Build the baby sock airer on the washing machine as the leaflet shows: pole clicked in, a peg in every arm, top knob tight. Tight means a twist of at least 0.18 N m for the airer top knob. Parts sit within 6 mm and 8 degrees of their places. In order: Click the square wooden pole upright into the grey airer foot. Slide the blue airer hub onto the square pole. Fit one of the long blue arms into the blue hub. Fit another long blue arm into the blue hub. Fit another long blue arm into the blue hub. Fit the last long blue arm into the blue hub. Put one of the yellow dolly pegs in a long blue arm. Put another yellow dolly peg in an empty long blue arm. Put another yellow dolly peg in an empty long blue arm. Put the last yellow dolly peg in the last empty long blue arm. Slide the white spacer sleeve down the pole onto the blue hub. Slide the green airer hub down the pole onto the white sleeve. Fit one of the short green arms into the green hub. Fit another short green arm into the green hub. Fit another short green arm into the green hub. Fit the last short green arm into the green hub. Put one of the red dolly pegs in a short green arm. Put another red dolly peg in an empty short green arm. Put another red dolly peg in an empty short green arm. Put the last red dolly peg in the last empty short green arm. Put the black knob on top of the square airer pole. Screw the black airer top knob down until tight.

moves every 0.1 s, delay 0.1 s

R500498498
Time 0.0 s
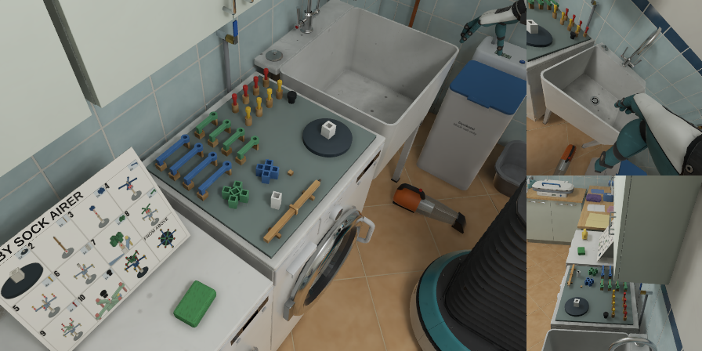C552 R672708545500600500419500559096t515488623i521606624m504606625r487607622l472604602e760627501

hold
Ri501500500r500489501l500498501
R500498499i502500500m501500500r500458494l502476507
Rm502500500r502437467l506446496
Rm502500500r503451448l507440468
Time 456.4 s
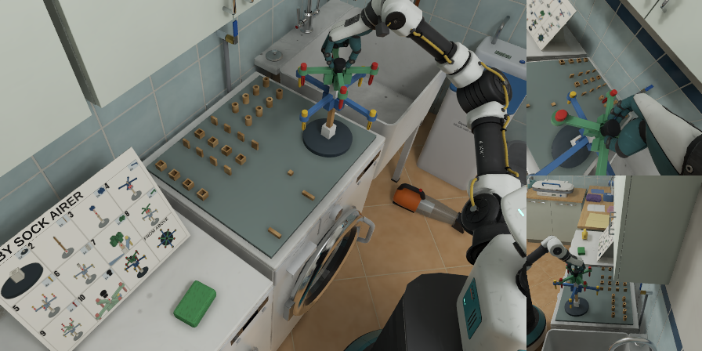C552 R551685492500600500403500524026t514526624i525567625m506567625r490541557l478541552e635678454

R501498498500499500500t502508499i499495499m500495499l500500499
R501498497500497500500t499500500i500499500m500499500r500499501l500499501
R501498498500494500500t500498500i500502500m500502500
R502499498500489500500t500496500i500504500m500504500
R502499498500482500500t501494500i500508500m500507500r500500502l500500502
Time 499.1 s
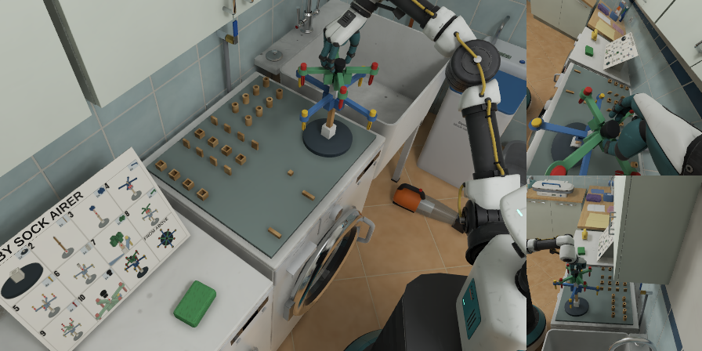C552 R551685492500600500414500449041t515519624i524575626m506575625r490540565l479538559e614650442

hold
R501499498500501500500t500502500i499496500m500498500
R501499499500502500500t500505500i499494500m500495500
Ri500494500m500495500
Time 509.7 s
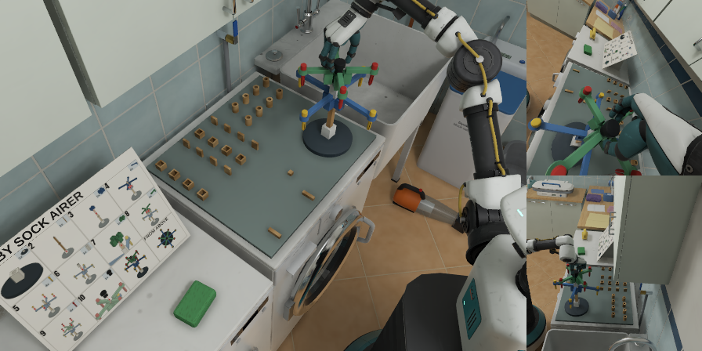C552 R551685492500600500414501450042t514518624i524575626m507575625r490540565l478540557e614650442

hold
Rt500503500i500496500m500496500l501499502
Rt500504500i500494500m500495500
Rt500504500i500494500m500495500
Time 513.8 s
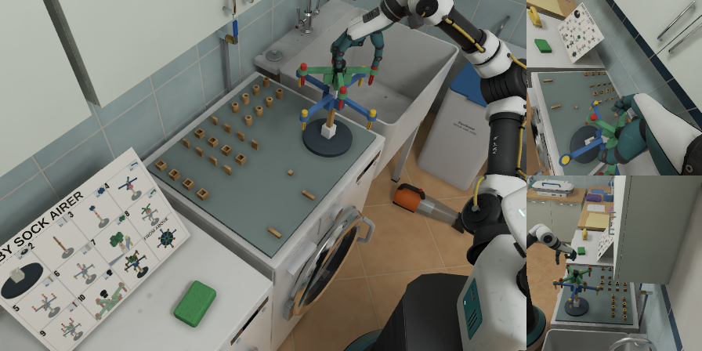C552 R560670473501600500400501504076t514501624i524593625m506592625r490540564l479538557e644668449

R512491474500501501500
R507495486l500501501
hold
Rl500501501
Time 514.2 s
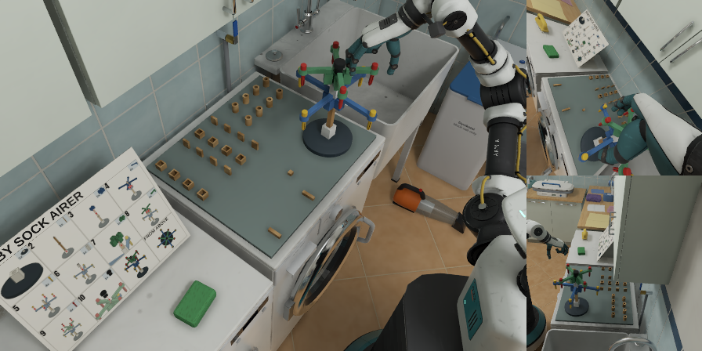C552 R565667462499600500400499505075t515502624i524592625m506592625r490540566l479538558e645675451

hold
hold
hold
hold
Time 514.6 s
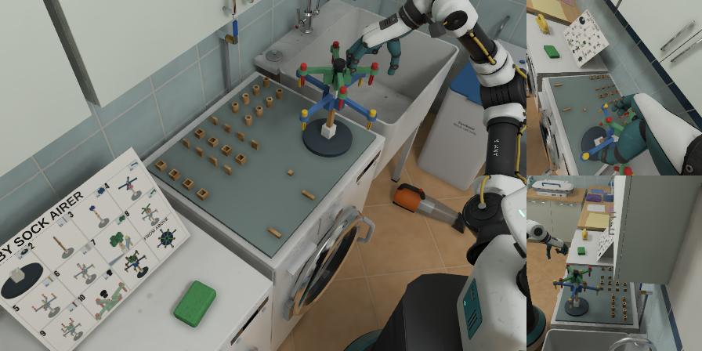C552 R565667462500600500400500505075t515502624i524592625m506592625r490540566l478539559e645674450

R498497500
R498496500
hold
hold
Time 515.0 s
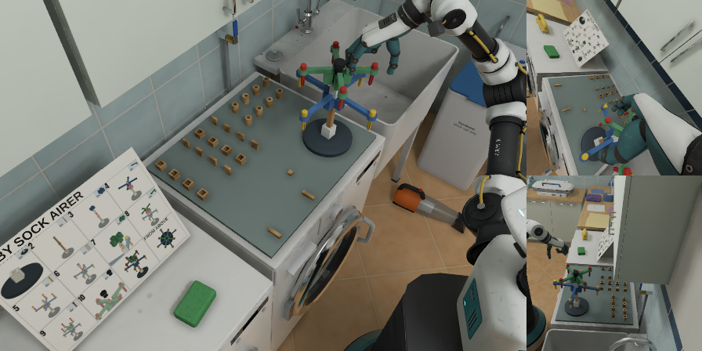C552 R565667462500600500400500505075t515502624i524592625m506592625r490540566l478539559e646672450

hold
hold
hold
hold
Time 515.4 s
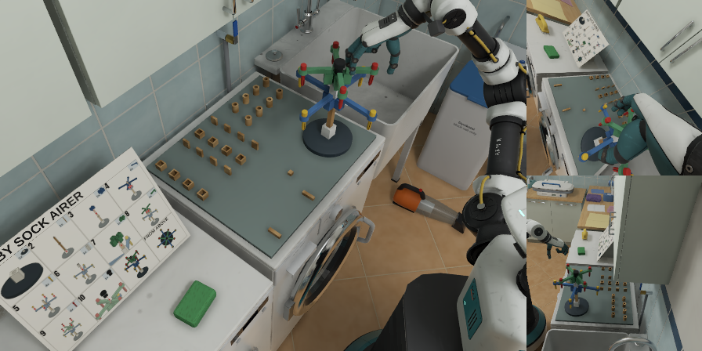C552 R565667462500600500400500505075t515502624i524592625m506592625r490540566l478539559e646672449

hold
hold
hold
hold
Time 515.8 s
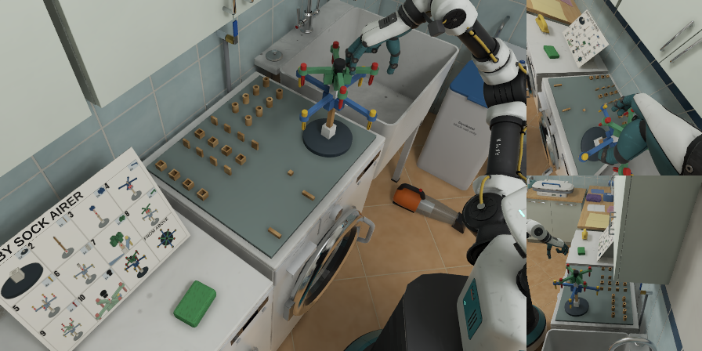C552 R565667462500600500400500505075t515502624i524592625m506592625r490540566l478539559e646672449

done
